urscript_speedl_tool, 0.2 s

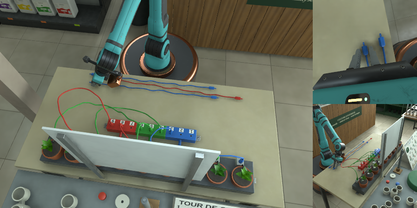R -338 1006 692, -50 87 8, 15 0 99, 25. Camera 1023, -2 87 48, 100 2 0

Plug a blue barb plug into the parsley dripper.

speedl(in_tool([0.000, 0.000, 0.000, 0.00, 0.00, 0.00]), a=5)
rq_move(255)
